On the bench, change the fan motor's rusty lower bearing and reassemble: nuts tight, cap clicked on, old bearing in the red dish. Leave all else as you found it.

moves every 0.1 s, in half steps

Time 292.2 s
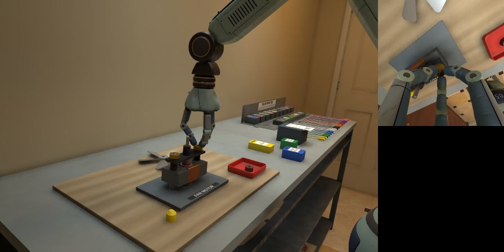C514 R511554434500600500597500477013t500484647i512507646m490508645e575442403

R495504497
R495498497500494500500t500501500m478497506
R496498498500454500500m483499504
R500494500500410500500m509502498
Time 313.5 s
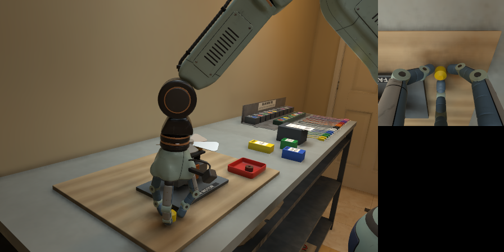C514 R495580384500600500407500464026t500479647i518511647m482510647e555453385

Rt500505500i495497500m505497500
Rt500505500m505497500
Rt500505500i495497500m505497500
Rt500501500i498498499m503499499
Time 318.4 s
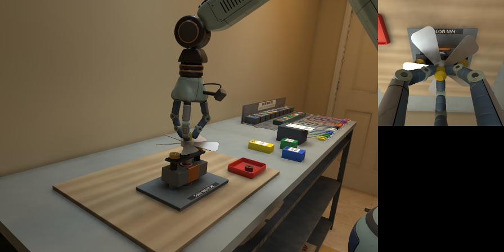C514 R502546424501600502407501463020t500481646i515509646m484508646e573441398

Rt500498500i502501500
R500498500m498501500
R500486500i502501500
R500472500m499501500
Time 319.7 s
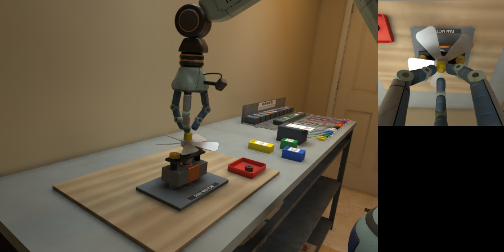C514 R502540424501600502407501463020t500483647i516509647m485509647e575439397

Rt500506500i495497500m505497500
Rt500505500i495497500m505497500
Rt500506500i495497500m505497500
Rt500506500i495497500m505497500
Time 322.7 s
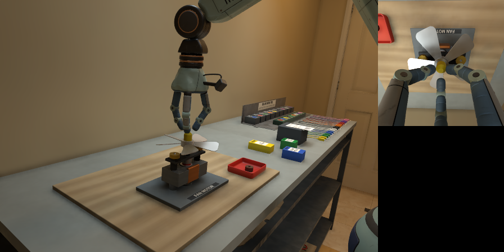C514 R502541424501600502407502463024t500479647i517510647m483510647e575440397

Rm498501500
R500502500
R500512500
R500522500
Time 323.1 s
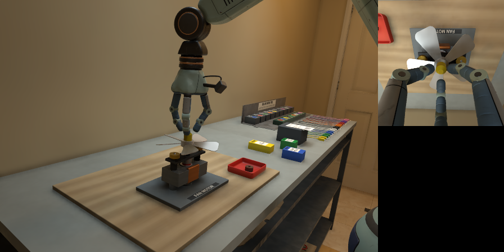C514 R502543424501600502407502463028t500478647i519511647m481511647e574440397

R498528499
R498526499
R500516500
hold
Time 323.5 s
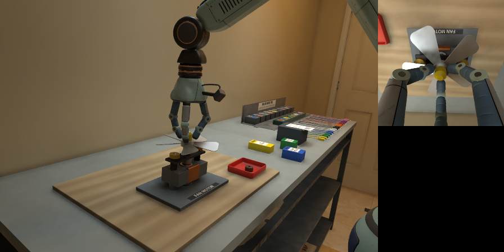C514 R502547424501600502407502463028t500478647i519511647m481511647e573441398

hold
Rt500505500i495497500m505497500
hold
Rt500505500i495497500m505497500
Ri495497500m505497500
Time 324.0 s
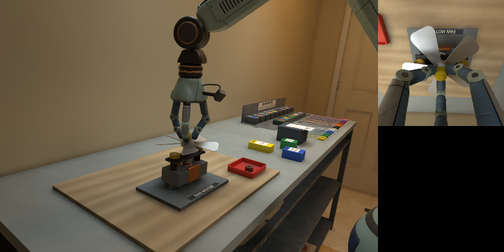C514 R502547424501600502407502463020t500482647i516509647m485509647e573441398

Rt500502499i497498498m503498498
Rt500505498i493496496m506496496
hold
R500498500m506497497
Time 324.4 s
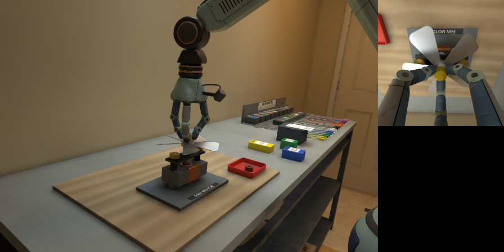C514 R502547424501600502407502463019t500482647i516508647m485508647e573441398

R500496500
R498494499
R498492499
R500494500
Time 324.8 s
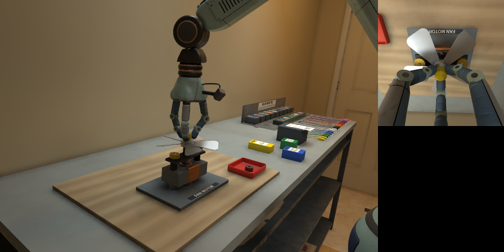C514 R502546424501600502407502463018t500483647i515508647m486508647e573441398

hold
hold
Rt500502499i497498499m503498499
Rt500499500i499500500m501500500
Rt500498500i502501500m498501500
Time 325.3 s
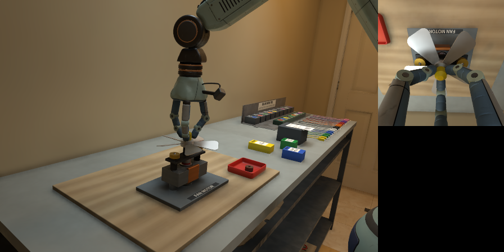C514 R502546424501600502407502463019t500482647i515509647m485508647e573441398

Rt500496500i504502500m496502500
Rt500493499i507504499m493504499
Ri506503500
Rt500497500i504502500
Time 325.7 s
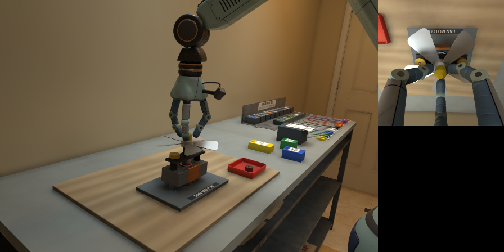C514 R502546424501600502407502463032t500475646i521512647m480511646e573441398

Ri501501500
R500486500
R503462499
R518440500t500488500i511506500m490506501
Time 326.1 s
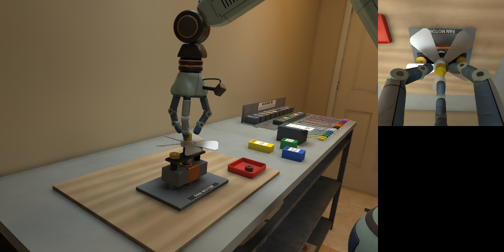C514 R502542424501600502407502463034t500475647i522513647m478513646e574440397

R544428502t500476500i521512500m480512501
R571424502499500502500t500466500i530517500m471517500
R590426503497500501500t500463500i533519500m466519500
R606430504t500464499i532519499m467519499
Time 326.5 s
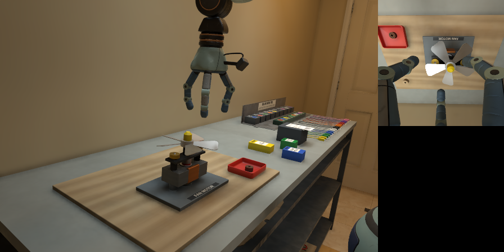C514 R513528425500600502407500463086t500447647i544525648m457525648e590432393

R610436504498500499500
R599448503
R576464500498500499500
R547482501
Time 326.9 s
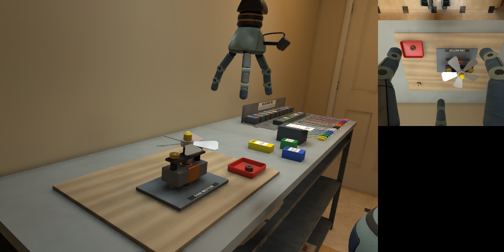C514 R536515426499600500407499463142t500417646i570541646m429541646e609426385

R520494501t500501500
R504500502t500501500
hold
hold
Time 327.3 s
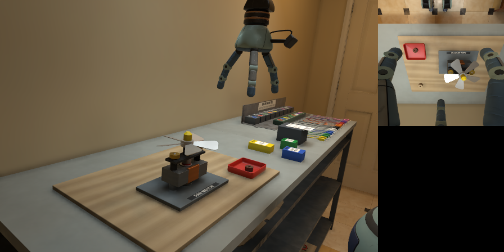C514 R539514426500600500407500463142t500418646i571541646m429541646e611426384

hold
hold
hold
hold
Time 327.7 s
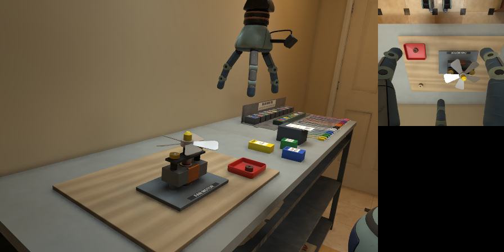C514 R539514426500600500407500463142t500418646i571541646m429541646e611426384

hold
hold
hold
hold
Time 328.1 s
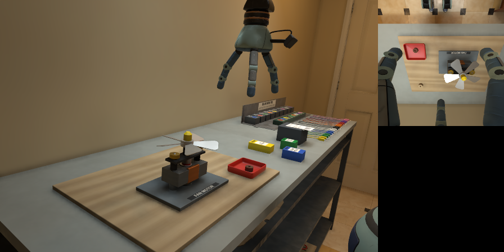C514 R539514426500600500407500463142t500418646i571541646m429541646e611426384

done
